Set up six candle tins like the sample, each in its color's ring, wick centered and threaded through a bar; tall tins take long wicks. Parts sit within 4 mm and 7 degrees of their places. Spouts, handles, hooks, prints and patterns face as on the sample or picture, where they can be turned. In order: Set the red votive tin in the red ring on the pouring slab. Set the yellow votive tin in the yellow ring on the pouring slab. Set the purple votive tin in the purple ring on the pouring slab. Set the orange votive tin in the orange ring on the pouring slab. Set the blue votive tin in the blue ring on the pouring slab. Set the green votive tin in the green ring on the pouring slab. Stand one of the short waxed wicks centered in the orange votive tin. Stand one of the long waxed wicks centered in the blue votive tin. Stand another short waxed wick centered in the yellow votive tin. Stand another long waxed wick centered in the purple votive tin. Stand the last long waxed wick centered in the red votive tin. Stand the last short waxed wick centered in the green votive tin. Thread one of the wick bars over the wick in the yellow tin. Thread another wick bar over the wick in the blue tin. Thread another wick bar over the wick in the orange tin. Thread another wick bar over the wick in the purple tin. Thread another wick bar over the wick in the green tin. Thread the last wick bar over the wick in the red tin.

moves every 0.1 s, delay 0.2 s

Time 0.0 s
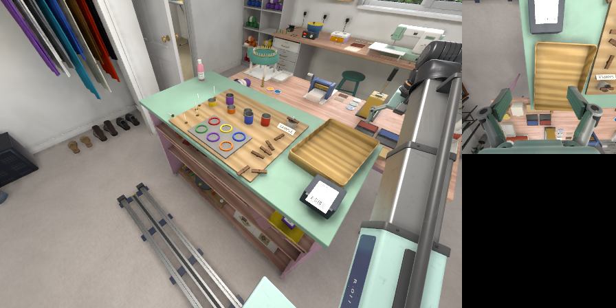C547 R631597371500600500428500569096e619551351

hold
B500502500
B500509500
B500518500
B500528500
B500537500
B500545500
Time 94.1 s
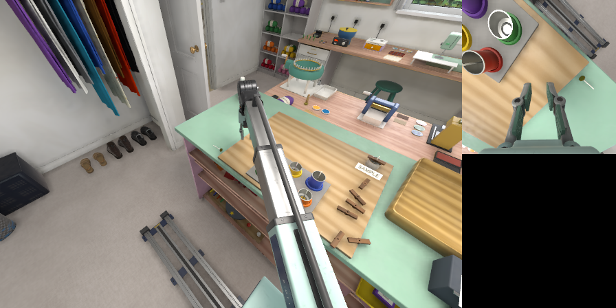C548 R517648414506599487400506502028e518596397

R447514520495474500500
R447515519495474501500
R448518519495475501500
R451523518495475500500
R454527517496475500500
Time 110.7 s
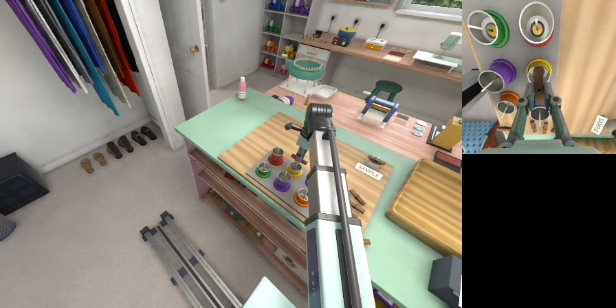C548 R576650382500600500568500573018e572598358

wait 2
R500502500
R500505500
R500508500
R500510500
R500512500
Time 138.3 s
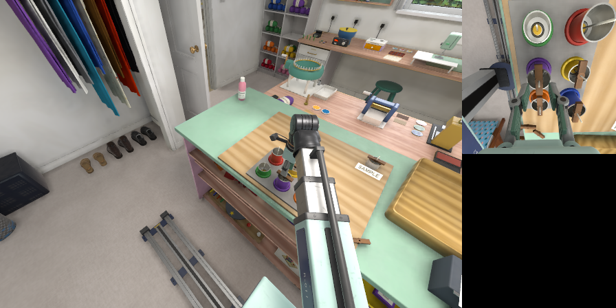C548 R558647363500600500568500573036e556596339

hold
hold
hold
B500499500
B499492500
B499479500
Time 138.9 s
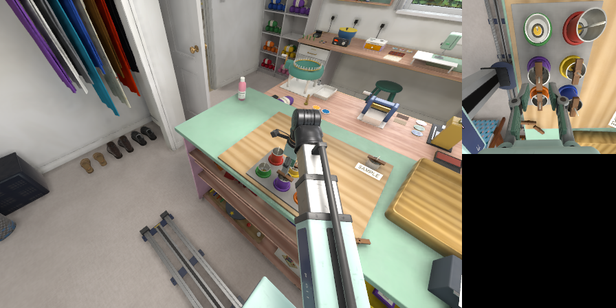C548 R558643363500600500568500573036e556593339

B500465500
B500453499
B499444499
B499439499
B500438499
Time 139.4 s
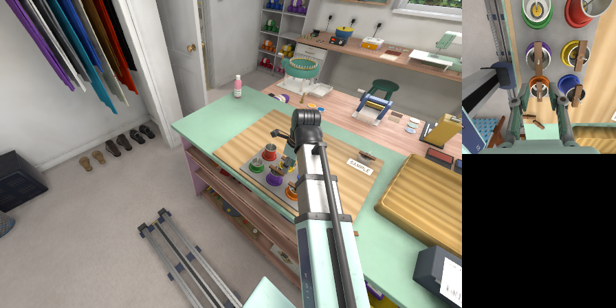C548 R560643362500600499569500573036e558592338

B500442499
B500450500
B500462500
B499475500
R499500501500500500500 B500489500
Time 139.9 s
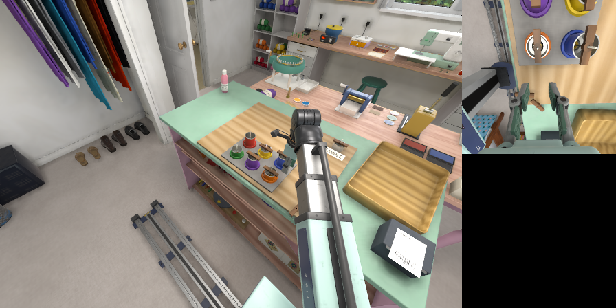C547 R560642362500600500569500572036e557592339

hold
hold
hold
hold
hold
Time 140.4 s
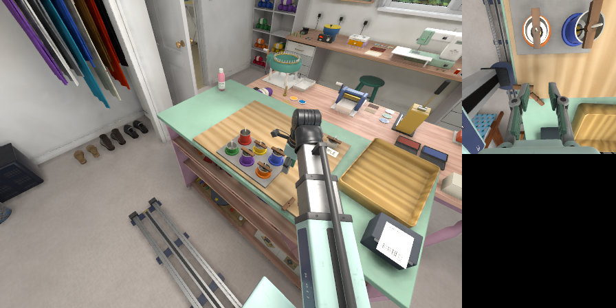C547 R558643365500600500568500573036e556593341

hold
hold
hold
hold
R505503495500496500500
R511508488500492500500
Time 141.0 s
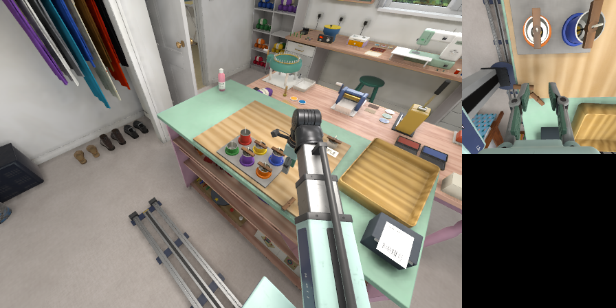C547 R558643366500600500568500573036e556593342

R519514478500486500500
R526519470500481500500
R532523464500477500500
R535526460500475500500
R537529459500474500500
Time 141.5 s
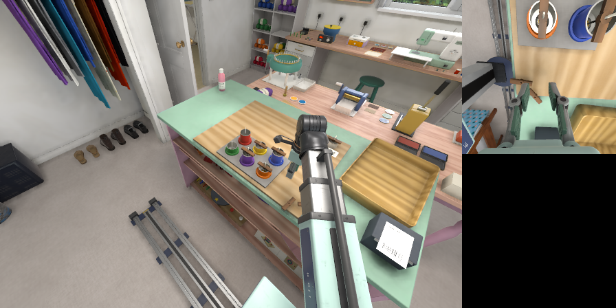C547 R563647360500600500559500581036e560596336

R535532460500474500500
R530534466500474500500
R523534474500475499500
R515530484500480499500
R508524491500486499500
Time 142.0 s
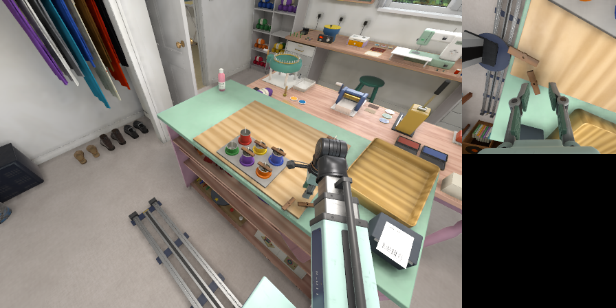C547 R576658345499600500528500596036e571606321

R503516496
hold
hold
R500501500
hold
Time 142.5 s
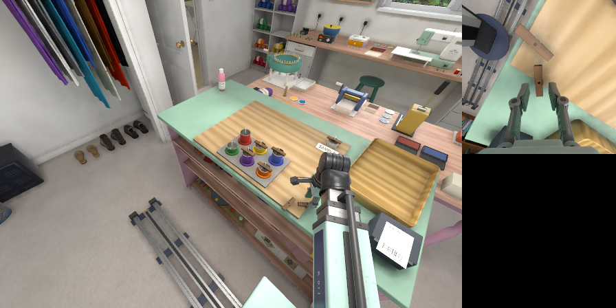C547 R580667341500600500510500600036e574613317

hold
R500504500
R500509500
R500513500
R500515500
R500513500
R500511500
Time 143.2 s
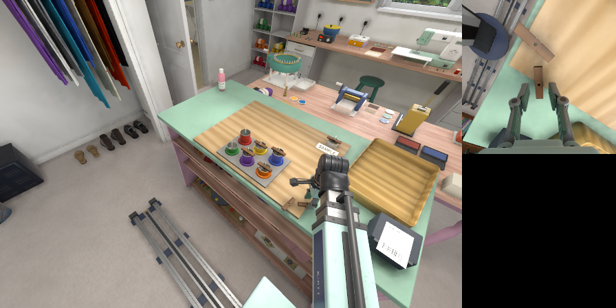C547 R580669341500600500510500600036e574615317

hold
hold
hold
R500500500500500500475
hold
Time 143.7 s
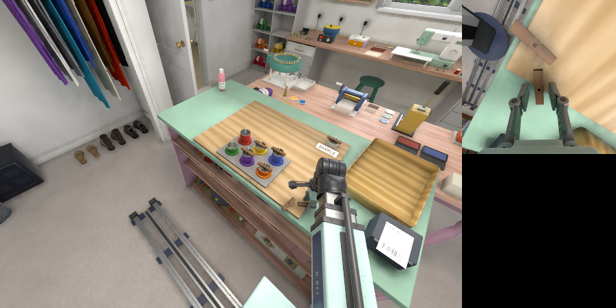C547 R580673341500600500510500600036e574618317

hold
hold
hold
hold
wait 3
R500500500500500500492
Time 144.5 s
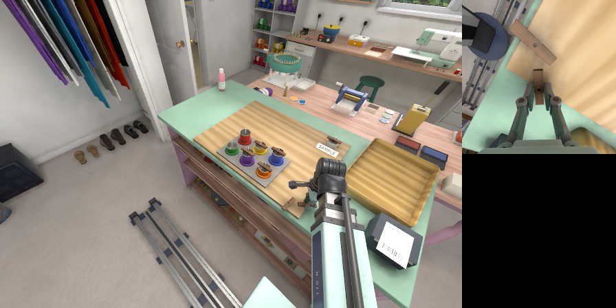C547 R580673341500600500510500600018e574618317

hold
hold
R500490501500501500500
R499478502500503500500
R492463509500506500500
R483453517500509500500
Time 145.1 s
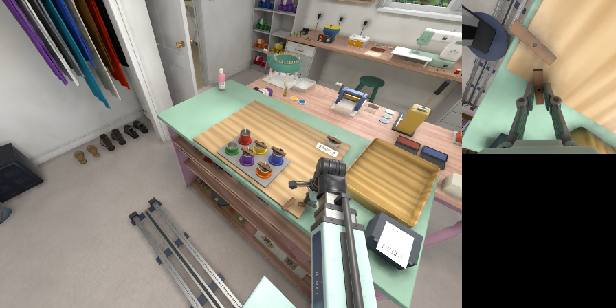C547 R580673341500600500510500600018e574618317

R470452529500511500500
R461457539500511500500
R453465546500511501500
R449472551500511501500
R447477553500511501500
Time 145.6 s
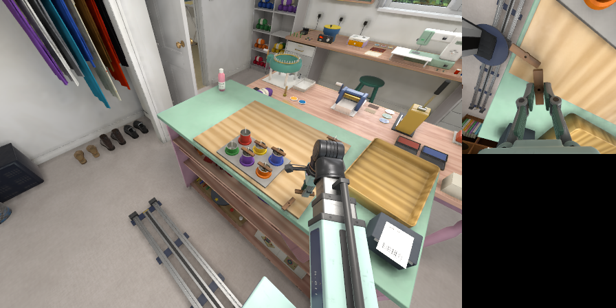C547 R573657348501600500521500598018e568605324

R446481554500511500500
R445484554500511500500
R444486554500512500500
R444488554500512501500
R444489554500511501500
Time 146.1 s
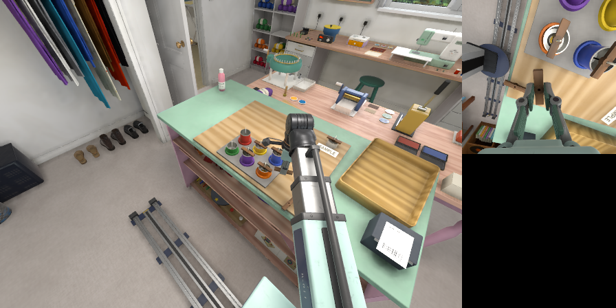C547 R553648369501600500535500594018e552596344

R445490555501511501500
R445492555501511500500
R445493555501511500500
R444496555500511500500
R444499555500511501500
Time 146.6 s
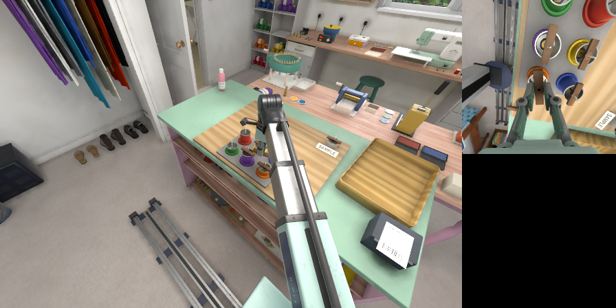C547 R531643390500600500549500587018e533592366

R445503555500511501500
R449510550500511501500
R456517543500511500500
R469522530501510500500
R482523518501507500500
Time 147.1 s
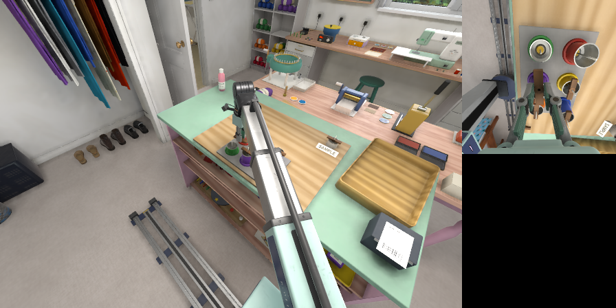C547 R510643411500600499562500579018e514591387

R492518508
R498510502500502500500
hold
R500501500
hold
